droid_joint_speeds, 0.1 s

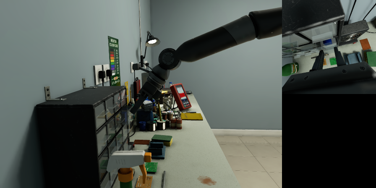R joints 4 44 41 76 -23 34 -11, 776 325 237, 43 42 -80, 71 -71 0, 34. Camera 148 742 420, 80 -57 -17, -59 -81 -4

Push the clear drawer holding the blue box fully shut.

[-0.13, 0.13, -0.04, -0.26, -0.03, 0.11, 0.00, 0.69]
